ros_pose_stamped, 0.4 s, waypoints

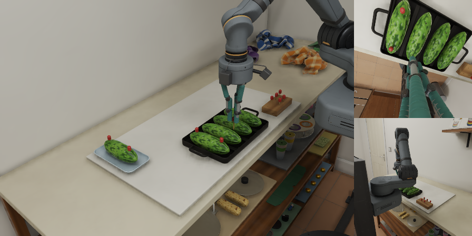R 366 259 123, 1 -1 -100, 92 -40 1, 11. Base. Camera -146 1034 671, 61 -61 -51, -73 -68 -6
pose: {position: {x: 0.3661, y: 0.2591, z: 0.1227}, orientation: {x: 0.836, y: 0.549, z: 0.000, w: 0.007}}
gripper: {position: 0.0106}
base: {forward: 0.0000, left: 0.0000, turn_left: 0.000}

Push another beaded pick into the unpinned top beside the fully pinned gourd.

pose: {position: {x: 0.3666, y: 0.2583, z: 0.1203}, orientation: {x: 0.836, y: 0.549, z: 0.001, w: 0.005}}
gripper: {position: 0.0074}
